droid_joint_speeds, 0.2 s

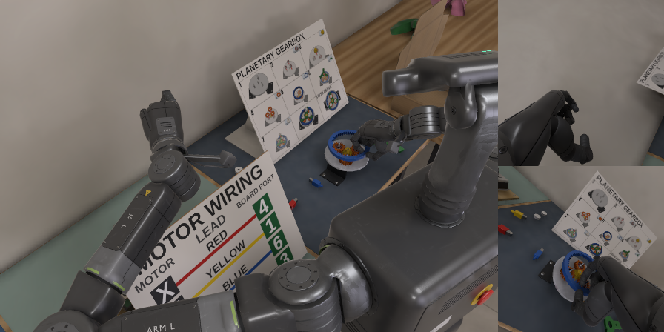R joints 65 85 -86 130 36 -42 53, 395 -308 83, 12 0 -99, 96 25 12, 2, tips 20 34 107, 20 56 108, 6 45 63, -10 43 56, -22 42 50. L joints 71 69 -61 131 20 -46 61, 518 206 344, 73 -14 -67, -62 28 -73, 29, tips 16 -16 107, 16 -77 107, 6 -43 74, -10 -40 66, -22 -39 59. Torso joints 297. Base. Camera -188 445 958, 59 -37 -72, -54 -84 0

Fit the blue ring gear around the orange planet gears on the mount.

[-0.06, -0.04, -0.02, -0.05, -0.11, 0.04, 0.06, 0.99, 0.000, 0.000, 0.000, 0.000, 0.000, 0.000, 0.000, 0.000, 0.000, 0.000, 0.000, 0.000, 0.000, 0.000, 0.000, 0.00, 0.00, 0.00, 0.00, 0.00, 0.00, 0.00, 0.69, 0.000, 0.000, 0.000, 0.000, 0.000, 0.000, 0.000, 0.000, 0.000, 0.000, 0.000, 0.000, 0.000, 0.000, 0.000, 0.000, 0.000, 0.000, 0.00]
